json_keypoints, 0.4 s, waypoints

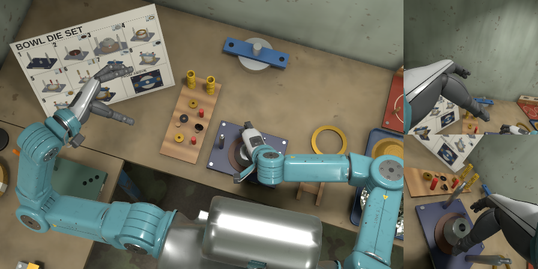R 394 66 97, 0 0 -100, 87 49 0, 96, tips 15 -12 123, 23 106 124, 6 106 125. L 334 362 460, 40 -75 -53, -92 -34 -22, 96, tips 15 12 123, 21 -106 124, 4 -106 125. Base. Camera 18 75 1489, 26 9 -96, 30 -95 -1
{"right": {"points": [394.4, 65.7, 216.6, 343.5, 37.7, 96.7, 444.7, 94.4, 96.6], "thumb": [15.2, -11.8, 123.2], "index": [23.4, 105.7, 124.0], "middle": [6.5, 105.8, 125.1]}, "left": {"points": [286.3, 452.0, 522.7, 281.1, 342.4, 447.0, 387.4, 381.4, 472.1], "thumb": [15.1, 11.9, 123.1], "index": [21.2, -105.6, 124.3], "middle": [4.1, -106.2, 125.3]}, "base": [0.0, 0.0, 0.000]}

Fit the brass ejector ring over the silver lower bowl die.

{"right": {"points": [399.6, 59.2, 232.7, 353.8, 32.3, 112.6, 446.9, 84.4, 112.7], "thumb": [15.1, 0.0, 123.9], "index": [23.4, 93.8, 125.0], "middle": [6.7, 97.9, 125.1]}, "base": [-0.1, 0.0, 0.000]}
